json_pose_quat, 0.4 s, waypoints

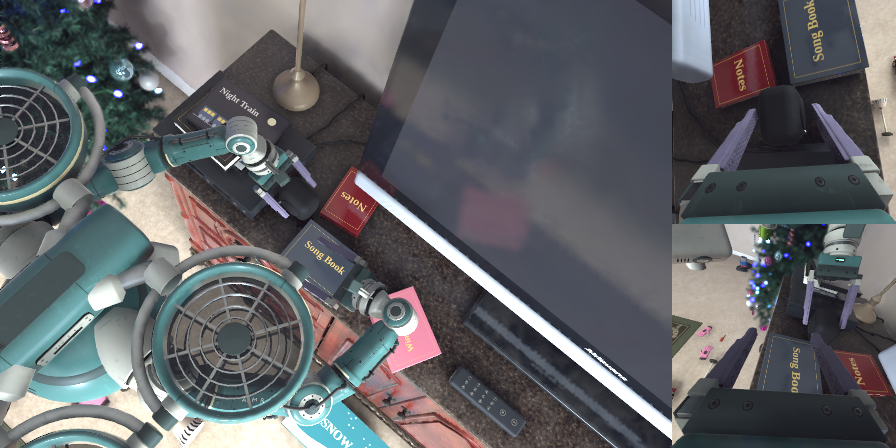R 368 -221 103, -1 91 -42, 98 9 17, 80. L 468 -98 58, 18 -50 -84, -97 3 -22, 80. Camera 65 -383 1254, 32 14 -94, 64 -76 10
{"right": {"position": [0.368, -0.221, 0.103], "rotation": [0.346, -0.536, -0.650, -0.413], "gripper": 0.080}, "left": {"position": [0.468, -0.098, 0.058], "rotation": [0.108, 0.649, -0.708, 0.257], "gripper": 0.080}}

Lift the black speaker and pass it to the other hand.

{"right": {"position": [0.367, -0.221, 0.103]}, "left": {"position": [0.421, -0.097, 0.053], "rotation": [0.185, 0.674, -0.692, 0.181]}}
